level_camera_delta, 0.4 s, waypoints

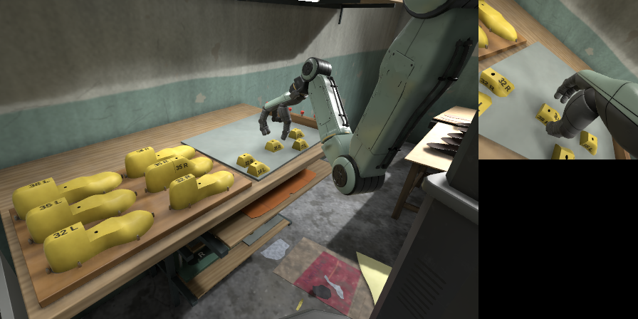R 139 369 879, 2 100 -2, -74 3 67, 58, tips 19 17 148, 30 94 150, 8 95 150, -13 48 79. Base. Camera 444, 1 48 88, 100 -2 0

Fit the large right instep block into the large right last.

R499543500501501500501t500499500i500499500m500499500r500500500 B500500500
